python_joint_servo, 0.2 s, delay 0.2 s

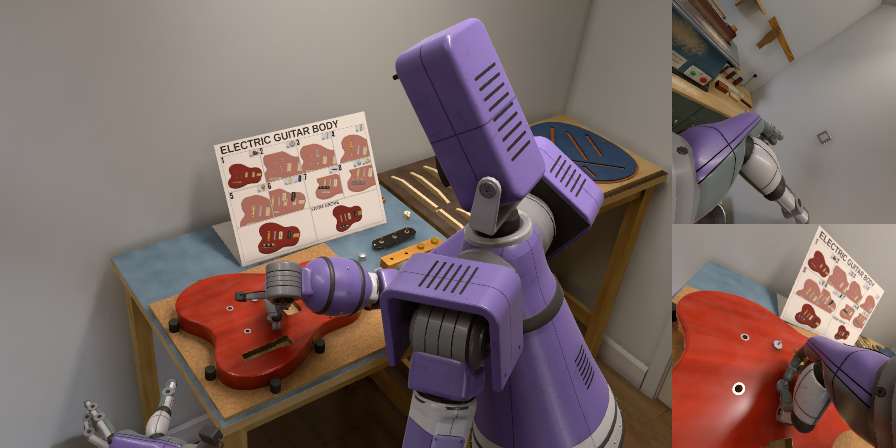R joints 49 0 -44 86 -17 -112 89, 491 -50 53, 0 0 -100, 56 -83 0, 5, tips 13 33 106, 19 60 108, 6 45 63, -10 43 56. L joints 6 26 49 115 83 -51 55, 430 431 309, 72 -70 0, -69 -71 12, 96, tips 15 12 123, 21 -106 124, 4 -106 125, -13 -107 122. Torso joints 489. Base. Camera -164 978 1181, 37 -73 -58, -88 -48 5
right.servo_j([0.862, -0.001, -0.776, 1.500, -0.293, -1.960, 1.560])
right.gripper.move(0.005)
right.move_thumb(0.013, 0.033, 0.106)
right.move_index(0.019, 0.060, 0.108)
right.move_middle(0.006, 0.045, 0.063)
right.move_ring(-0.010, 0.043, 0.056)
left.servo_j([0.099, 0.460, 0.847, 2.010, 1.451, -0.884, 0.955])
left.gripper.move(0.096)
left.move_thumb(0.015, 0.012, 0.123)
left.move_index(0.021, -0.106, 0.124)
left.move_middle(0.004, -0.106, 0.125)
left.move_ring(-0.013, -0.107, 0.122)
torso.move(0.489)
base.move(0.000, 0.000, 0.000)

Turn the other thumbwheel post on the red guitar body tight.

right.servo_j([0.863, -0.002, -0.776, 1.498, -0.293, -1.958, 1.560])
right.gripper.move(0.006)
right.move_thumb(0.014, 0.031, 0.107)
right.move_index(0.018, 0.062, 0.107)
right.move_middle(0.006, 0.044, 0.063)
left.servo_j([0.100, 0.460, 0.846, 2.009, 1.451, -0.884, 0.954])
